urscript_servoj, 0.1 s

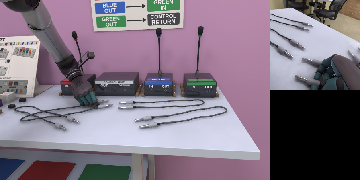R joints 6 89 23 46 117 -83 4, 630 -112 -4, 25 -36 -90, -83 -56 0, 1, tips 18 34 106, 19 57 108, 6 44 66, -10 41 59, -21 40 53. Torso joints 761. Base. Camera -102 -515 328, 90 30 -32, 30 -95 -5
servoj([0.1044, 1.5495, 0.4065, 0.8079, 2.0439, -1.4560, 0.0770])
rq_move(251)
set_thumb([0.018, 0.034, 0.106])
set_index([0.019, 0.057, 0.108])
set_middle([0.006, 0.044, 0.066])
set_ring([-0.010, 0.041, 0.059])
set_little([-0.021, 0.040, 0.053])
set_torso([0.761])
set_base([0.000, 0.000, 0.0000])

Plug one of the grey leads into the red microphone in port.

servoj([0.1055, 1.5264, 0.4067, 0.8415, 2.0380, -1.4498, 0.0785])
rq_move(255)
set_thumb([0.018, 0.041, 0.103])
set_index([0.020, 0.049, 0.104])
set_middle([0.006, 0.044, 0.064])
set_ring([-0.010, 0.041, 0.057])
set_little([-0.021, 0.041, 0.052])
